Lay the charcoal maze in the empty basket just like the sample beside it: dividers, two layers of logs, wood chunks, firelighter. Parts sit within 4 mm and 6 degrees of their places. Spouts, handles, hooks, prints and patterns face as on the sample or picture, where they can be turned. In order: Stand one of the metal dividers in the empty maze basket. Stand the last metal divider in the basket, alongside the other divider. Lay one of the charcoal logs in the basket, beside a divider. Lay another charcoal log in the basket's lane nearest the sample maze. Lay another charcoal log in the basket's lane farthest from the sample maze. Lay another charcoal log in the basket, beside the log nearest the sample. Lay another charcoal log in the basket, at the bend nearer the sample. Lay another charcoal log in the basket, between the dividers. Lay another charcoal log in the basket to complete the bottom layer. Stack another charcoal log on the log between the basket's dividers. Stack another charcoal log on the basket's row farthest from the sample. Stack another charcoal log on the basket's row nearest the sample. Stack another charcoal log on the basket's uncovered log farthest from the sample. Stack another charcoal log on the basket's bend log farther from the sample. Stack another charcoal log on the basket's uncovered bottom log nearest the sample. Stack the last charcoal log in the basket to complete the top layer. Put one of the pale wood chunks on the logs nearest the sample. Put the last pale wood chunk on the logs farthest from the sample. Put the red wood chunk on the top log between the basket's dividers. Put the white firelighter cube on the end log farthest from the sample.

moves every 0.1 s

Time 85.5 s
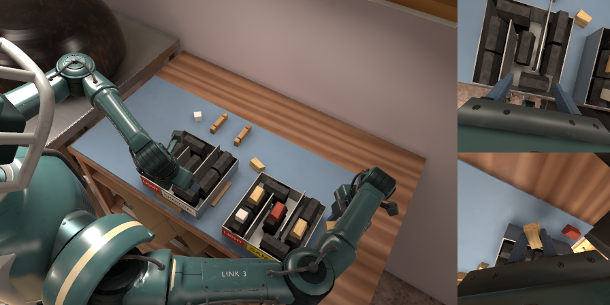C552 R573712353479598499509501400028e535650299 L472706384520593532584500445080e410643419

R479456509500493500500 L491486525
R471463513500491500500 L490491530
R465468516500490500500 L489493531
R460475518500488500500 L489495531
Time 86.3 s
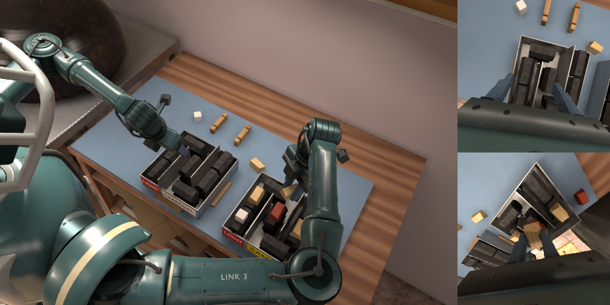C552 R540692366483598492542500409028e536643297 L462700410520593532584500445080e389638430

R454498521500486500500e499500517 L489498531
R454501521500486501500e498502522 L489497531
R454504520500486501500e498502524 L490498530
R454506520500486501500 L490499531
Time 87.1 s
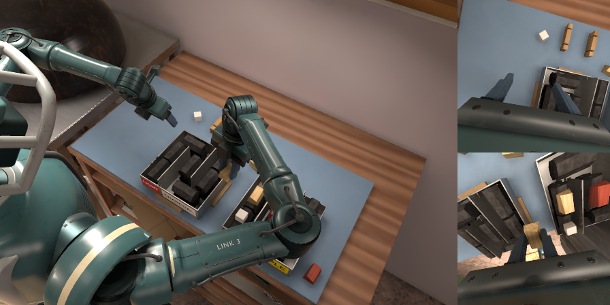C552 R501697384487598484575499434028e532646319 L452699436520593531584500445080e370637434

R458514519500487501500 L489502529
R468512514500491501500 L492503522
R480509508500494500500 L495503514
R491506504 L498502507
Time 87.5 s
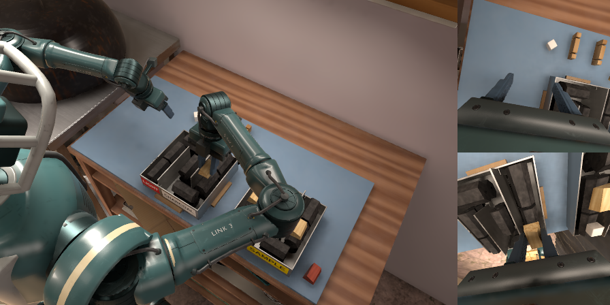C552 R488701389488598482583500444028e527649330 L449700445520593531584500445080e364638435

hold
R500500500500500501500
hold
hold
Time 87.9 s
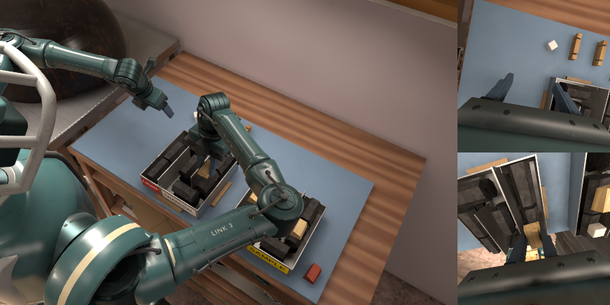C552 R488702389488598482583500444028e526649331 L449700445520593532584501445080e364638435

R500511500
R500522500500499500500
R500522500
R500515501
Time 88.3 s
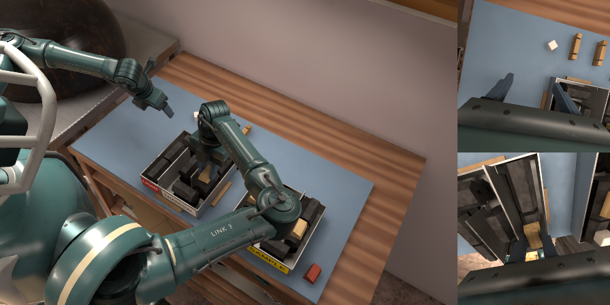C552 R488709389488598482584500445028e526652331 L449700445520593532584501445080e364638435

R500510500
R500505500500500499510
R500502500500500500506
R500500500
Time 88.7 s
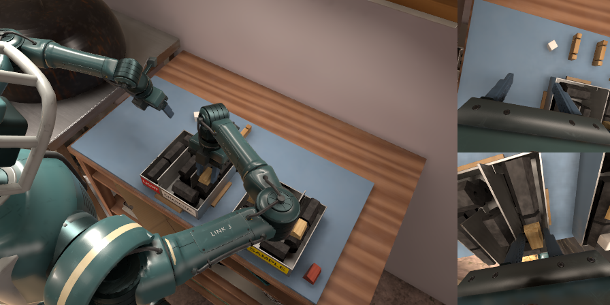C552 R488711389488598482584500445038e525653331 L449700445520593532584501445080e364638435

hold
R500497500
R500488500
R500477500
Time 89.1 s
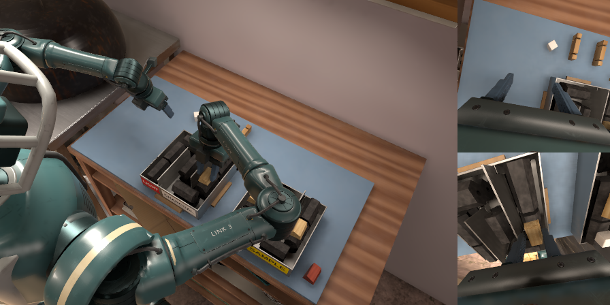C552 R488708389488598482584500445034e526653331 L449700445520593532584501445080e364638435

R500468500500503499500
R500466500500507498500
R500475501500512497500
R500487500500515496500
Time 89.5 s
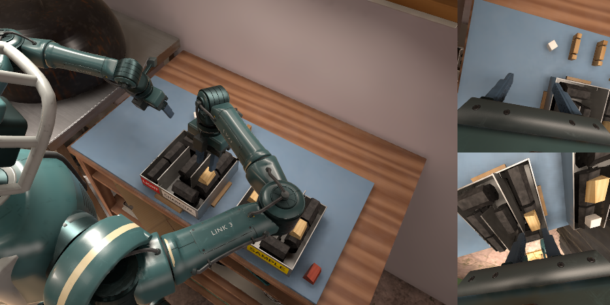C552 R488696389489598484576498435034e527647331 L449700445520593532584501445080e364638435

R500495500501516496500
R501498501501516496500
R501501501500517497500
R500503501500516497500
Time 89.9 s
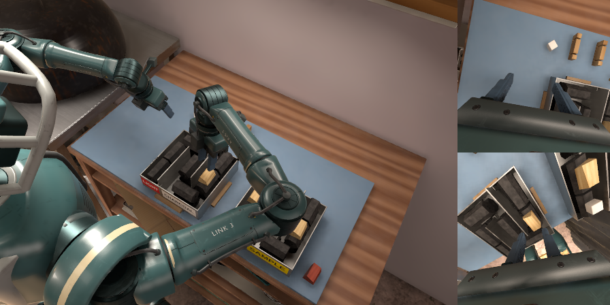C552 R488695389491599487557494418034e527646330 L449700445520593532584501445080e364638435

R500505500501512497500
R500506500501508498500
hold
R500502500500501500500
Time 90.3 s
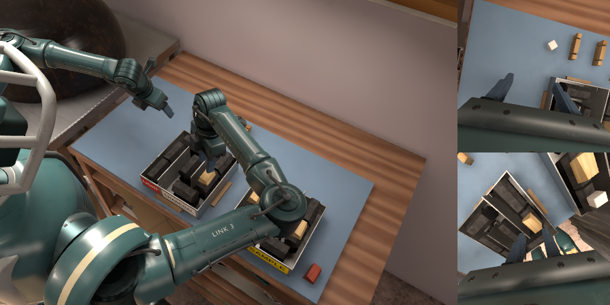C552 R488697389492599489548494413034e527647330 L449700445520593532584501445080e364638435

R500500500
hold
B500500499
B500498490
B501493474
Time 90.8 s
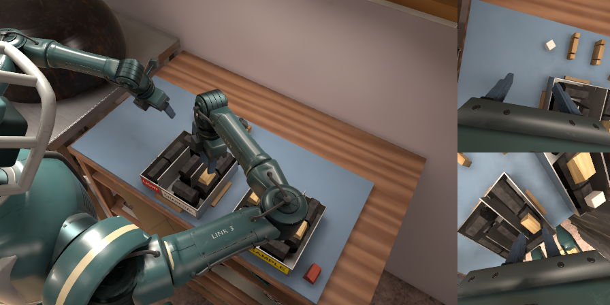C552 R489697389492599489547494412034e528647328 L450700445520593531583500445080e366638435

B501489456
B501486444
B501485439
B502486441
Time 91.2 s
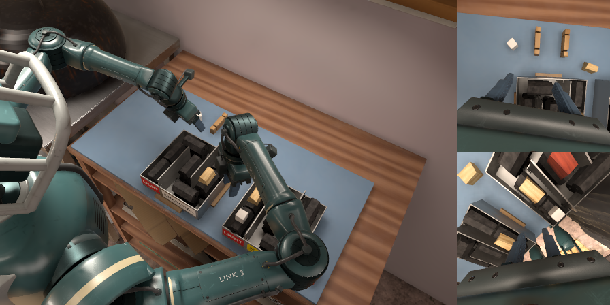C552 R507697369490599491531494405034e533647306 L478700431526593527572501431080e389638437

B501489450
B501492465
B500496484
hold
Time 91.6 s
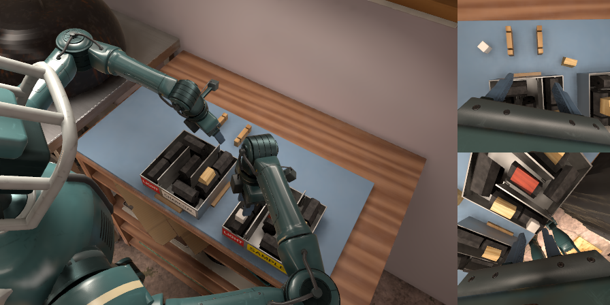C552 R514697358489599492522494403034e535647290 L491700422528593525566501425080e407638436

hold
hold
hold
hold
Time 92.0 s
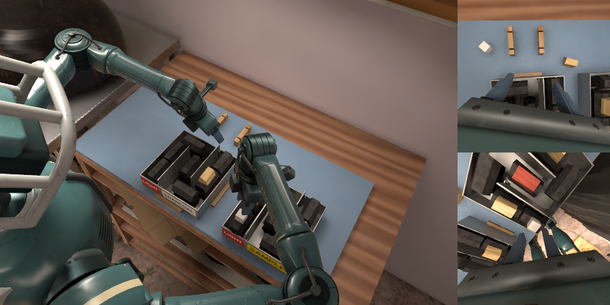C552 R513697358489599491523494403034e534647290 L490700423528593525566501425080e406638436

hold
R507499495500504499528 L506503498499500501482
R515498489500508498500 L513505496
R523498484500512498500 L520508494499501502500
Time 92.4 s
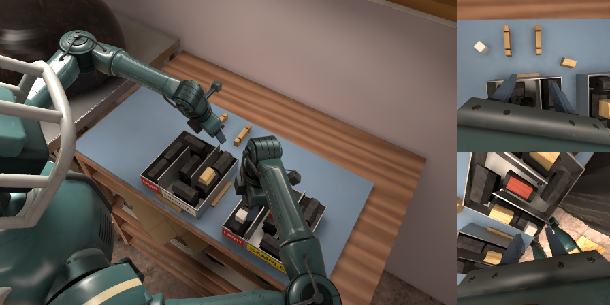C552 R518697355491599492515494401052e535646287 L494702422527593524566501425063e409639435

R527498481500516498500 L524510494498502502500
R529499479500517497500 L526512493498501503500
R530500478500517497500 L526512493498501503500
R530502478501517497500 L526512492498501502500
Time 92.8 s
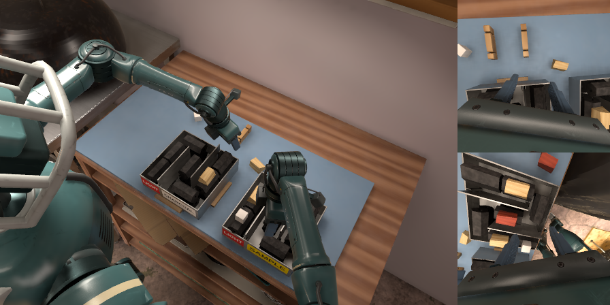C552 R529696348492600494492494400062e536645276 L504706419523595521564501423062e420642430

R529503479501517497500 L525512493498501502500
R529505479500517497500 L525513493498501502500
R530507479500517497500 L525513493498502502500
R530510479501517497500 L525514493498502502500
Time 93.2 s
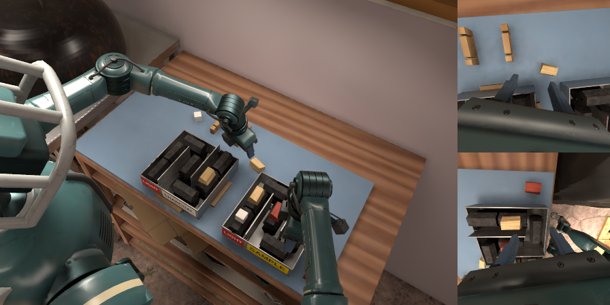C552 R542698338496600497467495406062e535646266 L515712417520596517563501422062e431646422

R529513479501517498500 L524514493498501502500
R530519478501517498500 L524516493498501502500
R529526479501516498500 L522517494498501502500
R524534483501513498500 L515514496
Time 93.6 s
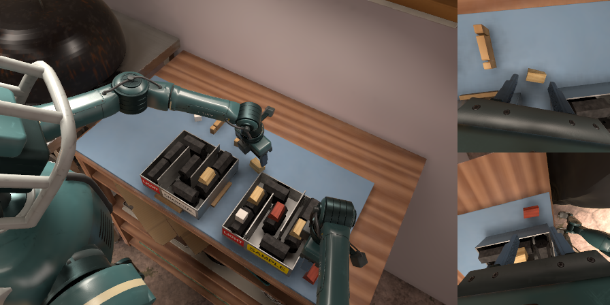C552 R556708328498600499442498419062e534648258 L526719414517598514561501421062e442651411

R518539487501510498500 L507510498
R510533493501506499500 L502506500500500500500
R504523497500503499500
R501511500
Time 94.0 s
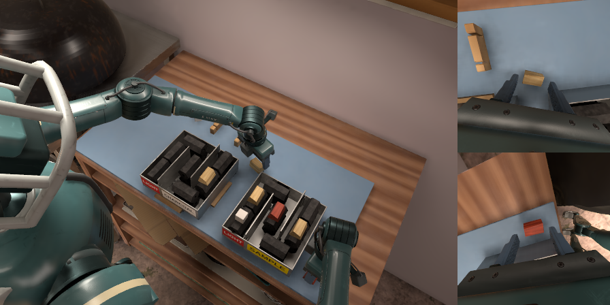C552 R560720326500600500435500424062e533653257 L527722413517598513561500421062e444653408

hold
R500500500
hold
L500501500
L501509500
L501517501
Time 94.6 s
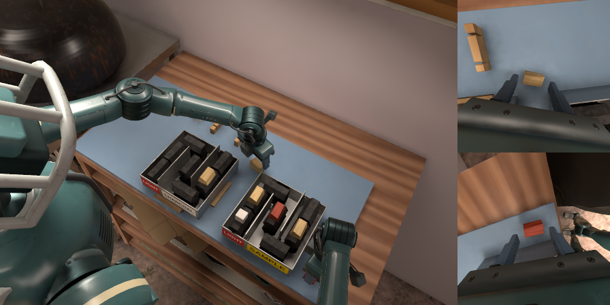C552 R560721326500600500435500424062e533653257 L527723413517598514561500421062e444653407

L500518500
L499514500
L500509500
L501506500500500500480
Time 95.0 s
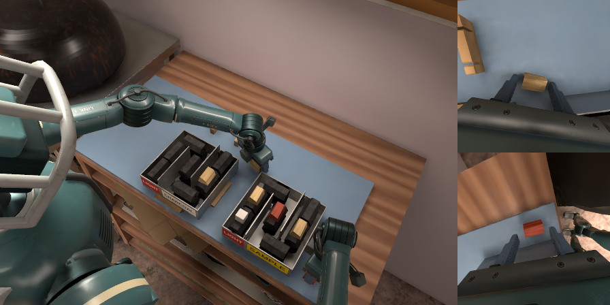C552 R560721326500600500435500424062e533653257 L527729414517598514561501421062e445657405

hold
L500502500
hold
L499501500500500500495
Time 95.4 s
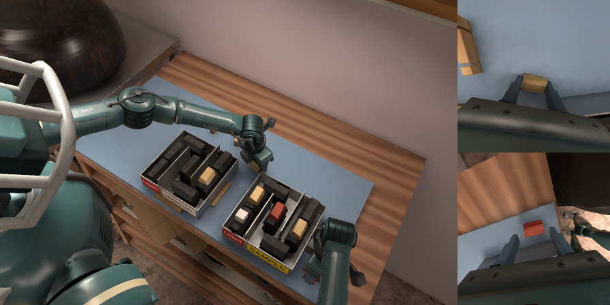C552 R560721326500600500435500424062e533653257 L527730413517598513561500421045e445657405

hold
L500499500
L500488501
L498474501500499500500
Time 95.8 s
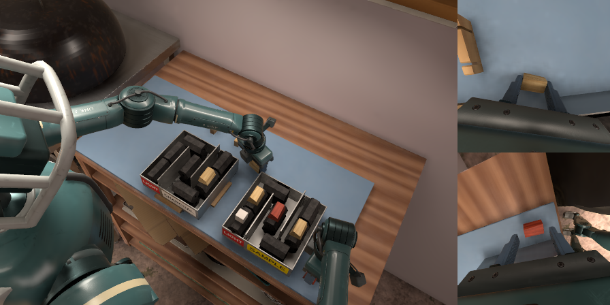C552 R560721326500600500435500424062e533653257 L527728414517598514561501421045e445656406

L491465500499493500500
L484462500498486501500
L479468501497483501500
L477476501497482501500
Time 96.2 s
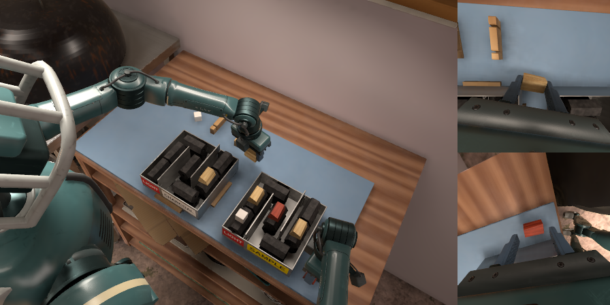C552 R560721326500600500435500424062e533653257 L521713414514598514574499433045e440648414

L477482501497481502500
L477485501497481502500
L477487501498481501500
L477490501498481501500
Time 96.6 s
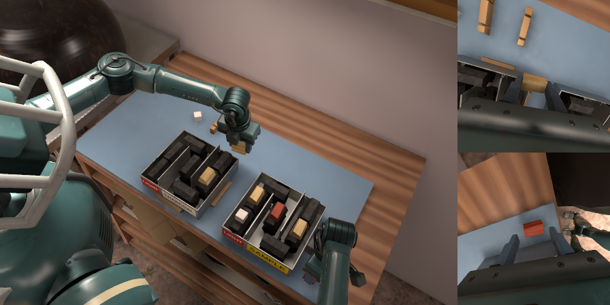C552 R560721326500600500435500424062e533653257 L511706414509599513590498456045e433643421

L477491501498481502500
L477491501499481502500
L477492501499481501500
L477493501499481501500
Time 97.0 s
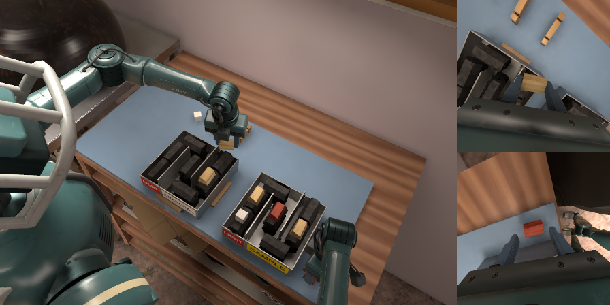C552 R560721326500600500435500424062e533653257 L501703414504599513599498484045e427641426

L477494501499481501500
L478494501500481502500
L478494502500481502500
L477495501500481501500
